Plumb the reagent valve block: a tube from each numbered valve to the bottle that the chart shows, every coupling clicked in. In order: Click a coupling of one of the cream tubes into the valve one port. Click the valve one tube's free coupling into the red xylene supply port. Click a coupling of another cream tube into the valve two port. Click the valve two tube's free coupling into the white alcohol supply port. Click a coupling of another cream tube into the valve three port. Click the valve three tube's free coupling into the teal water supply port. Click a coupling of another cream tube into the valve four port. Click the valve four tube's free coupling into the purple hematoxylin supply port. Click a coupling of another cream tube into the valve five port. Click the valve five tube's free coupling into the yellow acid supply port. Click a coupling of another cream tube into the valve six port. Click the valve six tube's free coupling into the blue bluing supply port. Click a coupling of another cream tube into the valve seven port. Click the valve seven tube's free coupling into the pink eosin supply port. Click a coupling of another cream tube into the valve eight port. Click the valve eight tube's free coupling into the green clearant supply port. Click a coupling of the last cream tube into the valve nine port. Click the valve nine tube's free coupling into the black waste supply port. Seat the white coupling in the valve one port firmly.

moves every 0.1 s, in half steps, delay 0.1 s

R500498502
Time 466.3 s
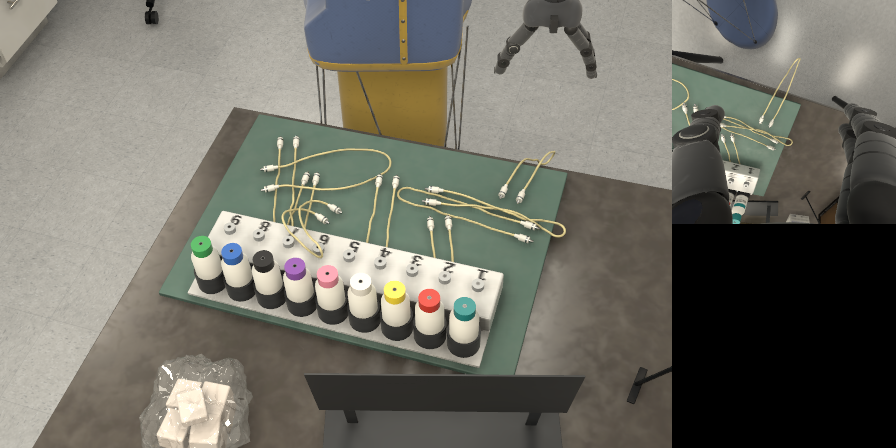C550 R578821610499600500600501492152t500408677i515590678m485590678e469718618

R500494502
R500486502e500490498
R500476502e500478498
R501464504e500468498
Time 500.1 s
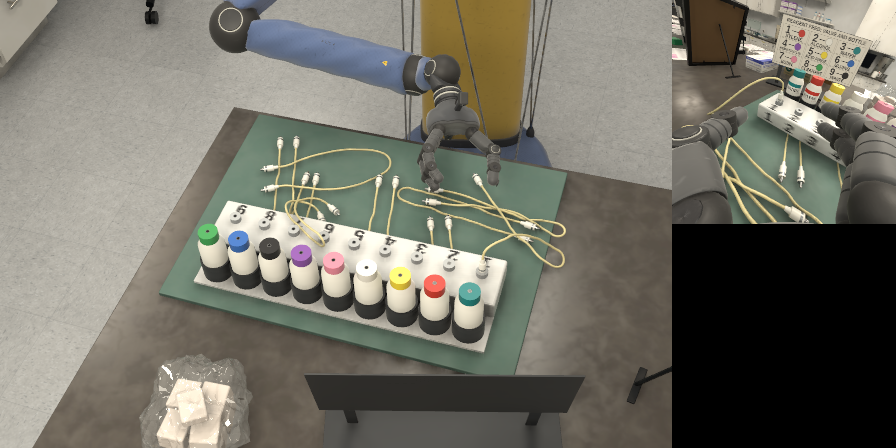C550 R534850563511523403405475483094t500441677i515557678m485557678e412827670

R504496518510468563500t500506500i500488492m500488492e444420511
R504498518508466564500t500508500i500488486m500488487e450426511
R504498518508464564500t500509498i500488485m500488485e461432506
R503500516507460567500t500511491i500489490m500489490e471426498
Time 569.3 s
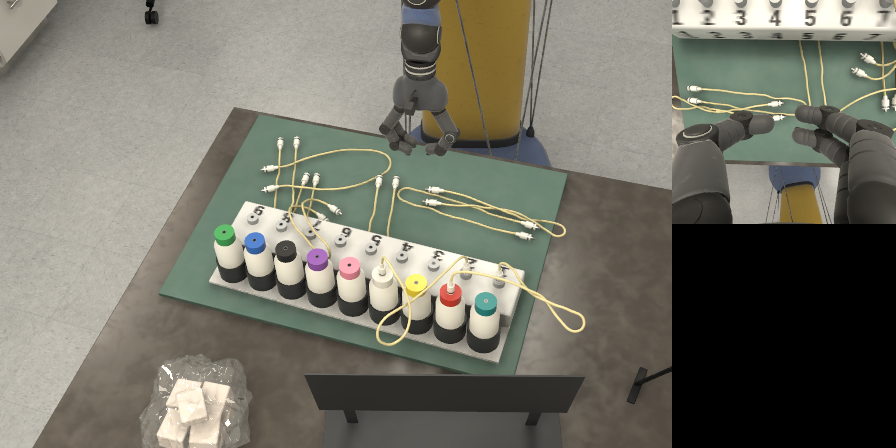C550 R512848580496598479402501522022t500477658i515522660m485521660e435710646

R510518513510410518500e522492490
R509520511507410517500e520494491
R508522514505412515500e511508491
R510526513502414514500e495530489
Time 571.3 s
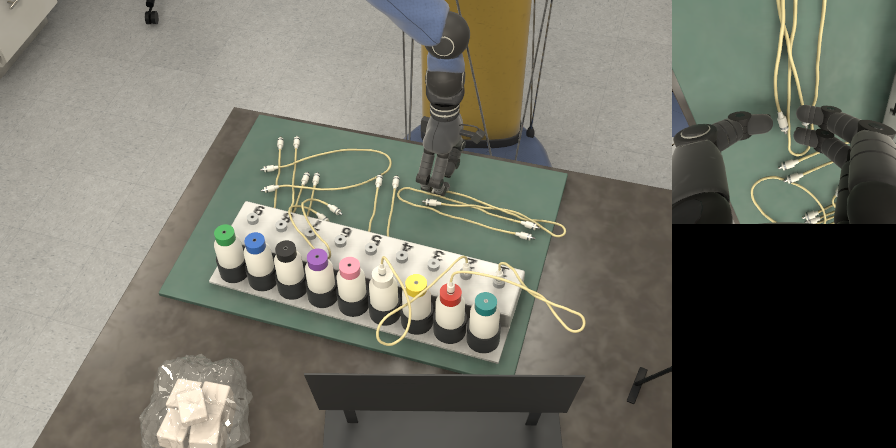C550 R525875583497599486452487413026t500475659i515523660m485523660e450722634

R503526501
R501522502
R502518504
R504508505
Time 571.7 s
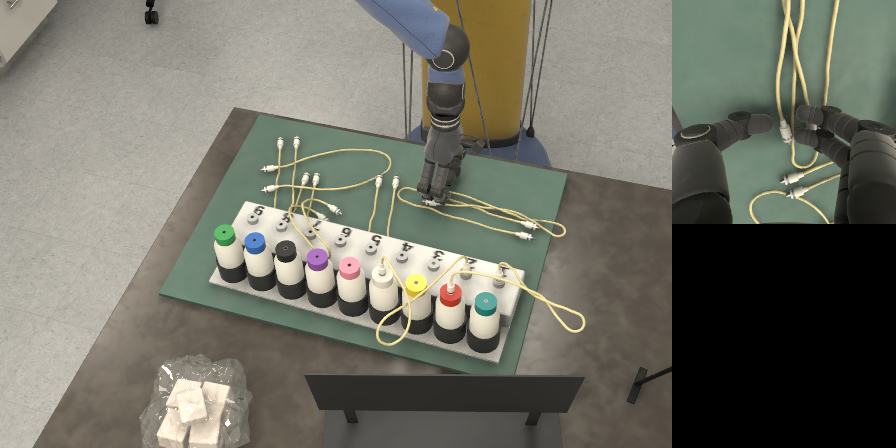C550 R525882583498599487452487413026t500475659i515523660m485523660e451727632

R505500507
R506498513
R504498520
R505496522
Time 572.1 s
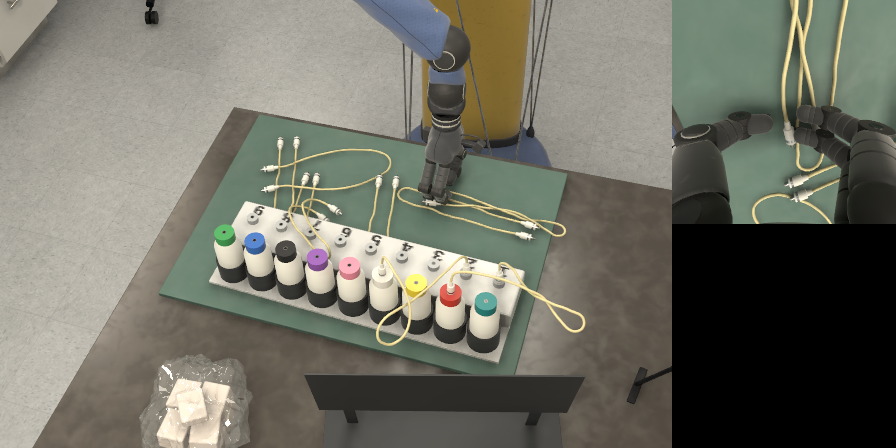C550 R525883585498599487453487413026t500475659i515523660m485523660e451728632

R505496522
R506498519
R505496511
R502486504
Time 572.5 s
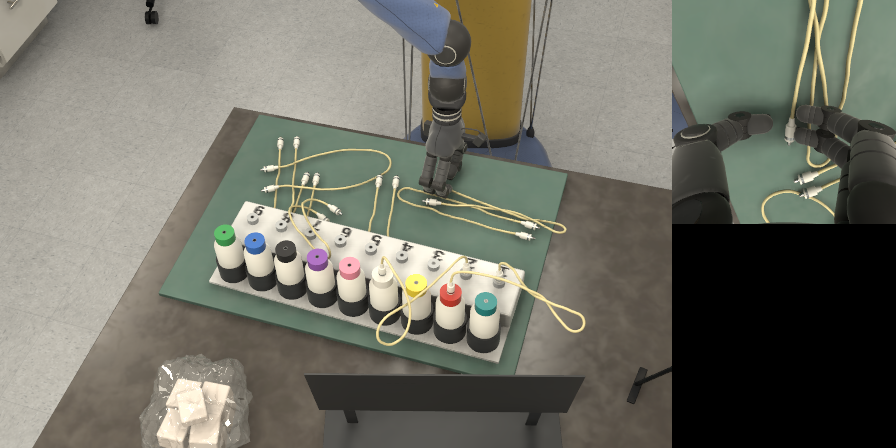C550 R526882589498599486452487413026t500475659i515523660m485524660e451728632

R499474498
R489464500506500499500
R479458507511498500500e480474515
R473450508514496498500e474470520
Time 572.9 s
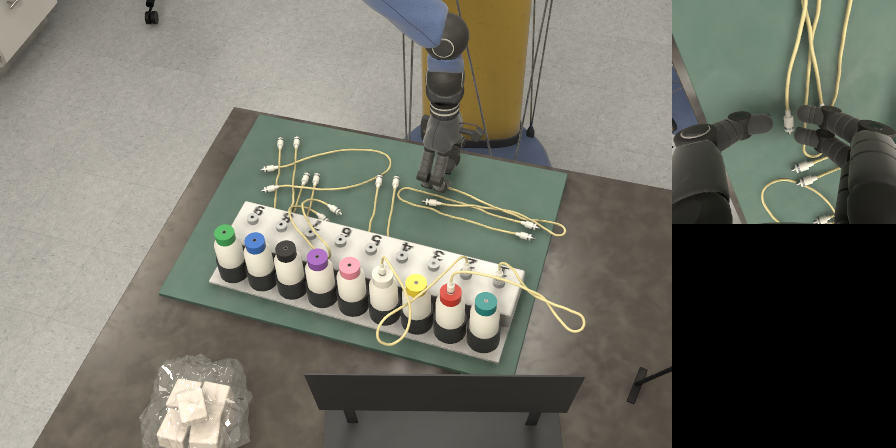C550 R524877589498599489453490413026t500475659i515523660m485523660e449725634

R472448506516496497500e476470521
R476458506513498499500e481478517
R485468505508498499500
R494484502
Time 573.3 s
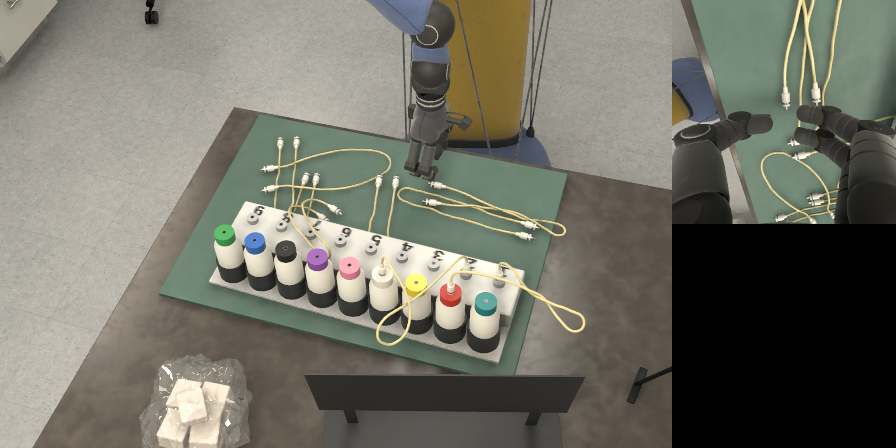C550 R518867590500600499455499411026t500475659i515523660m485523660e444717638

R500492500503500501500
hold
hold
R514508496496498502500
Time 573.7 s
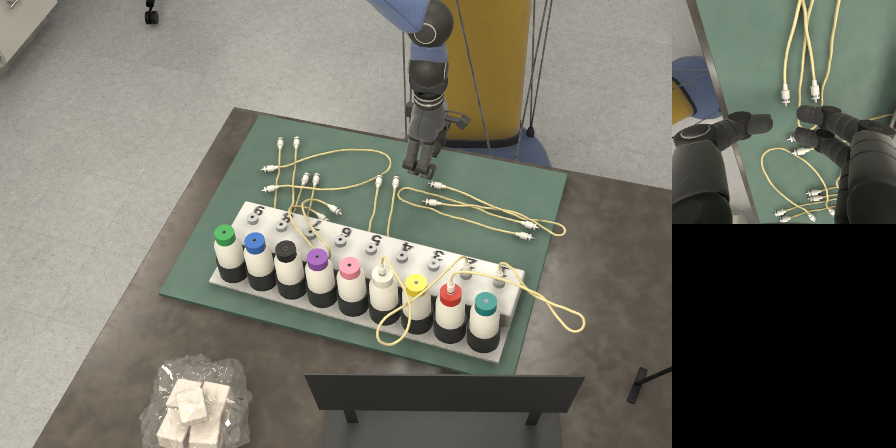C550 R518866590500600500455500411026t500475659i515523660m485523660e443716639

R526520491493496503500
R532530488489494505500
R529534487487492506500
R522538490489494505500
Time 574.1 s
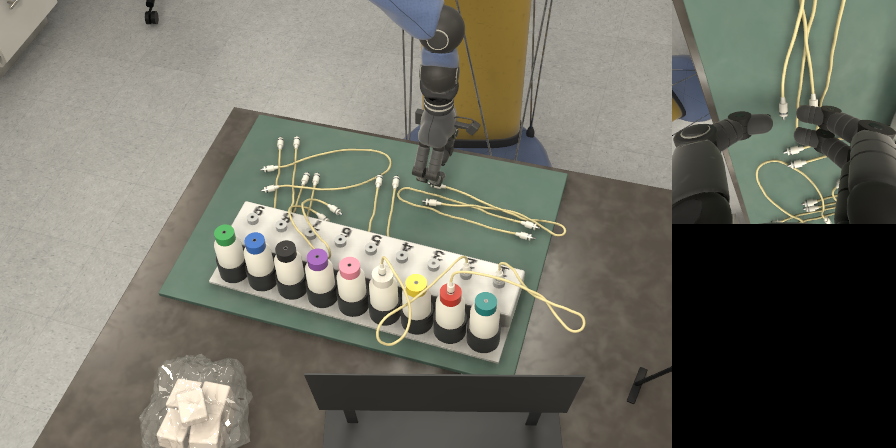C550 R523873587497600493459493409026t500475659i515523660m485523660e450720635

R514536496493496503500
R505534502
R501528502
R503520501
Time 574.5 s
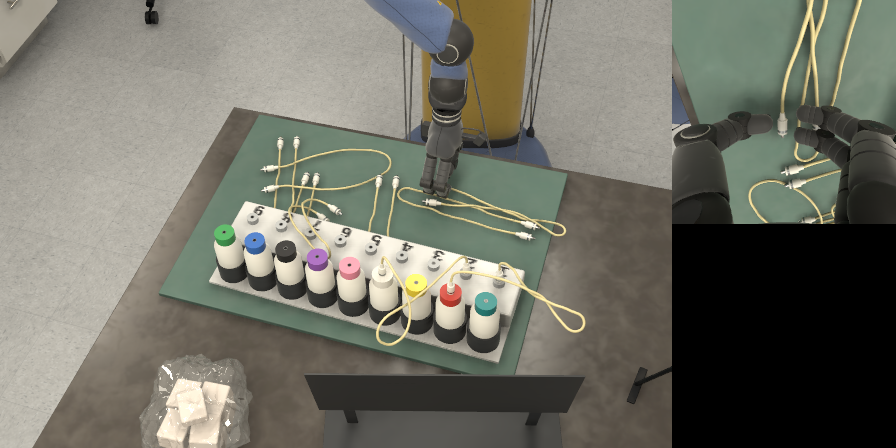C550 R524881586496599491461490409026t500475659i515523660m485523660e453725632

R503516503t500505500i500496500m500496500
R503512503t500506500i500495500m500495500
R503508501i500495500
Rt500503500i500495500m500495500
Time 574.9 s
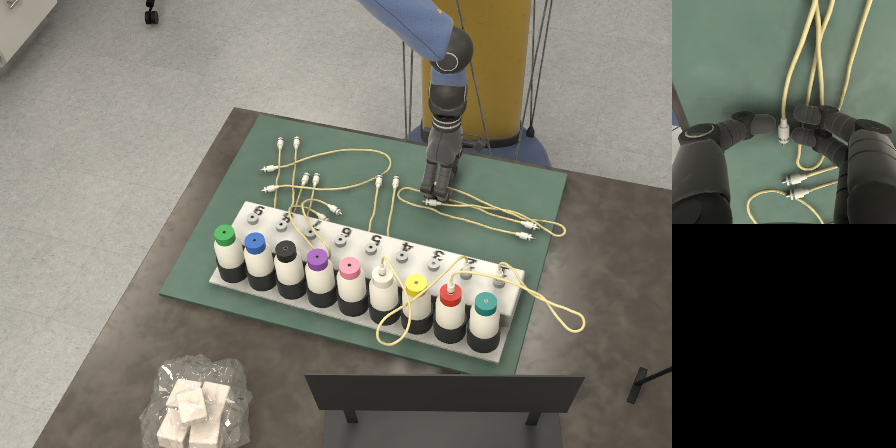C550 R525883586496599490461490408018t500480658i515520660m485520660e454727631

R500502500i500495500m500495500
R500502500t500502501i500495500m500495500
Rt500503501i500495500m500501500
Rt500503501i500495500
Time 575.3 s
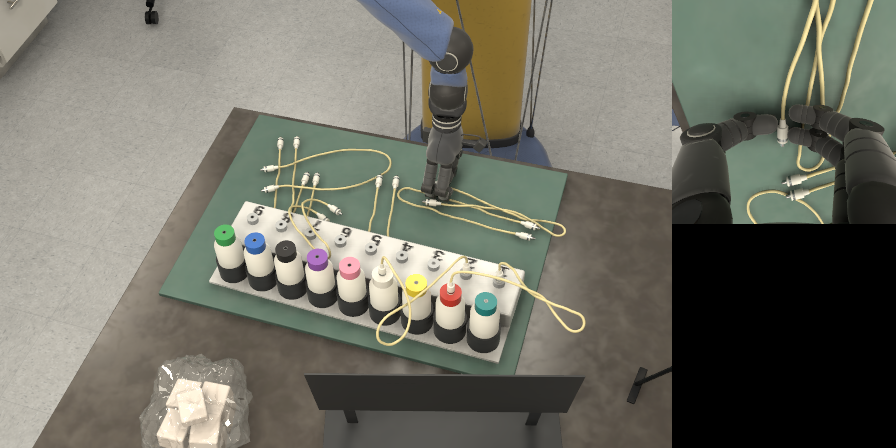C550 R525884586496599491461490408010t500482658i515514660m485515660e454728631

Rt500504501i500495500
Ri500495500
R500500500t500504501i500496500
Rt500504500i500495500
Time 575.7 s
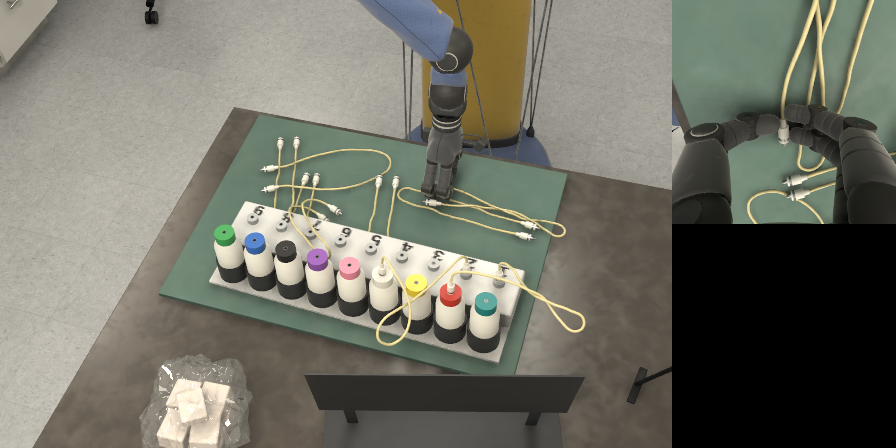C550 R525883586496599491461490408006t500484658i515508660m485518660e454728631

Rt500499500i500495500
R500498500t500502499i500497498m500497499
Rt500506497i500495496m500494498
Rt500509495i500494495m500492496
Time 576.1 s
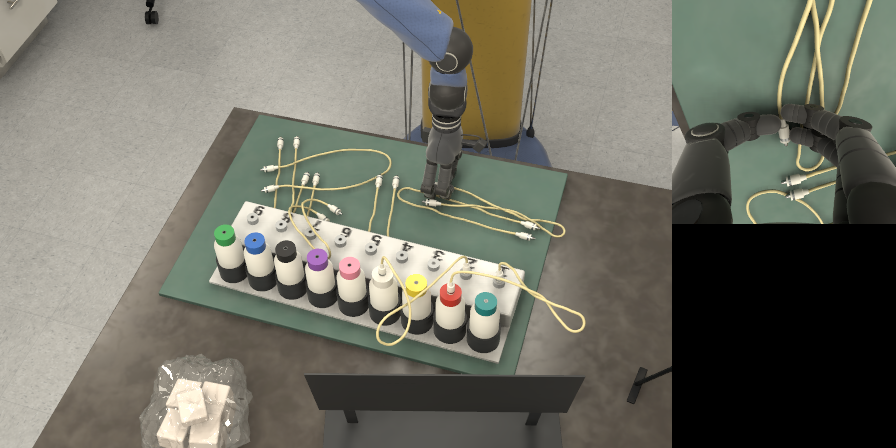C550 R525884586496599490461490409004t500485658i515505660m485517660e453727631

Rt500507497i500495497m500494498
R503490503m500494498
R503484503t500507497i500494497
R501476502t500508496m500493497
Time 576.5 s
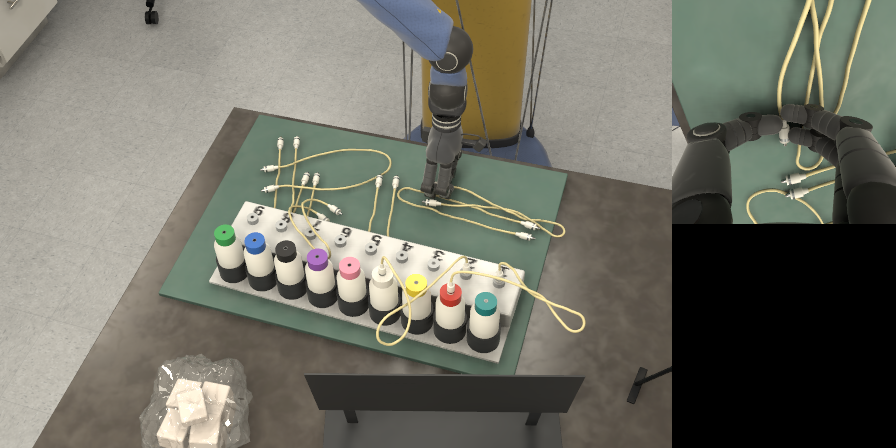C550 R525883586496599490461489409001t500487658i515505660m485516660e453727631

R501470502i500493496m500492497
R503462501
R503458501t500507496i500494496m500493497
R503470501t500504498i500496498m500496498e501480506
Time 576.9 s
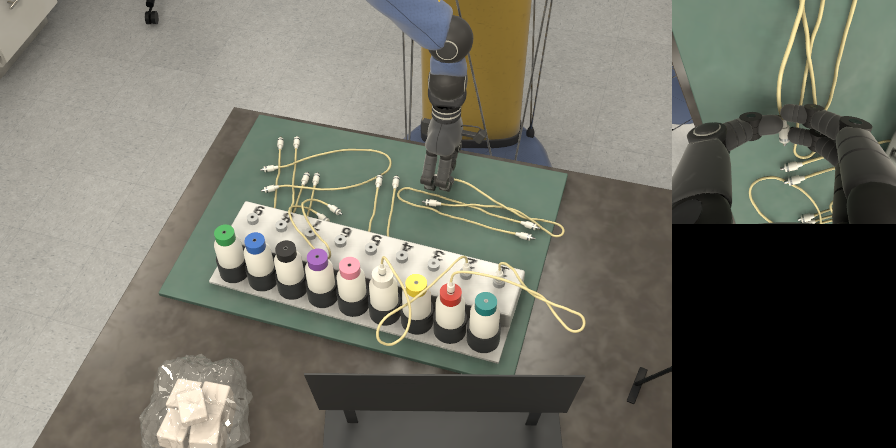C550 R524875586496599490461489409001t500487658i515505660m485516660e452721634

hold
hold
Rt500504498
hold
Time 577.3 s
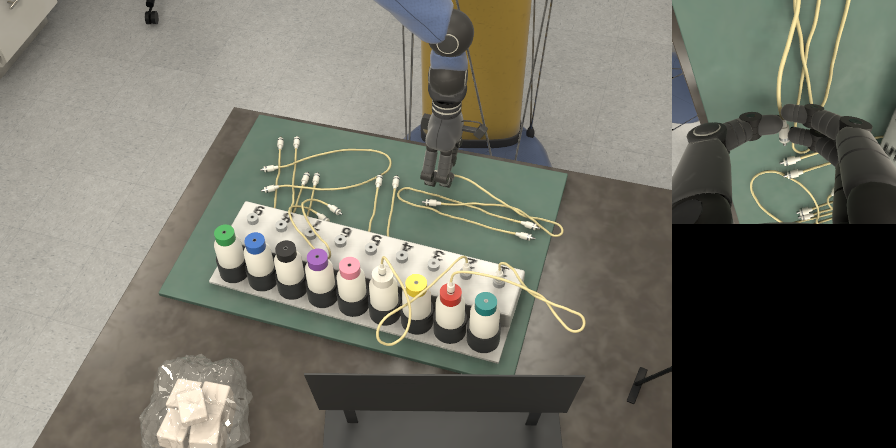C550 R525874586496599490461489409001t500487658i515506661m485516660e453720634

hold
R503476503t500506498i500495497m500495498
R503454501t500506497i500494496m500494498
R502434499500502500500
R503424497500506500500
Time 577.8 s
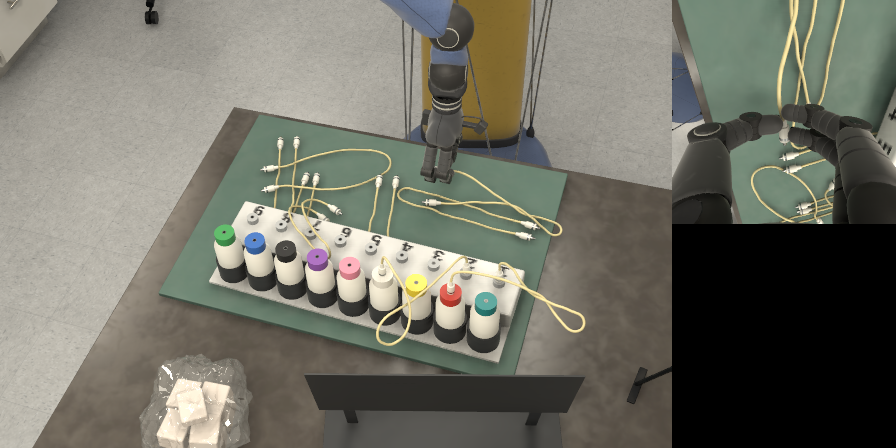C550 R525869586496599490461489409001t500487658i515506661m485516660e452717635

R504412485499522498500m500494497
R506412473498540496500t500508496i500493496m500493497
R506428463491550495500t500509495i500491495m500492496
R504450459483550496500t500510494i500490494m500491495e502486506
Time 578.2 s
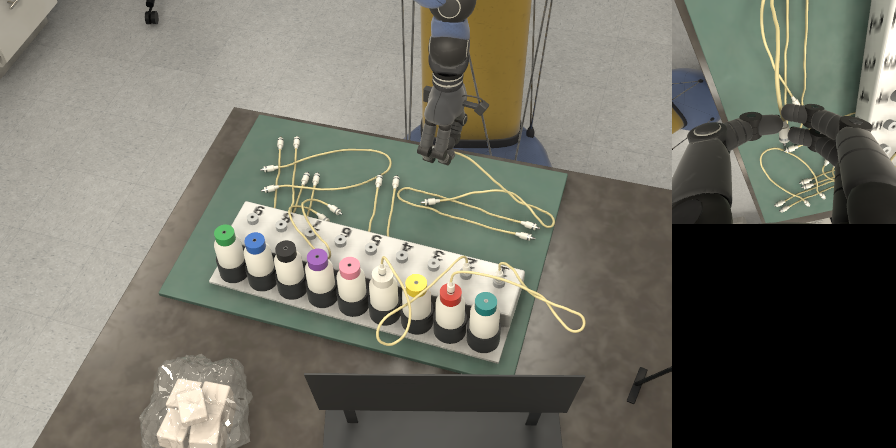C550 R525851583496599489446489417001t500487658i515506661m485516660e449708640

R504468459473544499500t500511493i500489493m500489495
R503478462465538500500t500513492i500489492m500489494
R500486465460532498500i500488492m500488494
R500490465459528496500
